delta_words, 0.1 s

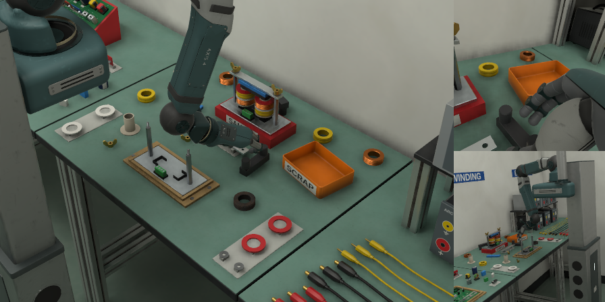R 27 1061 1348, 15 82 55, 98 -3 -21, 39, tips 15 20 124, 23 74 126, 6 74 125. Base. Camera 1136, 0 62 78, 100 1 0

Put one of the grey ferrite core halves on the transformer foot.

R right 29 down 4 away 4 tipaway 4 cw 4 tipleft 1 open 1t500500500i500500500m500499499 B500500500
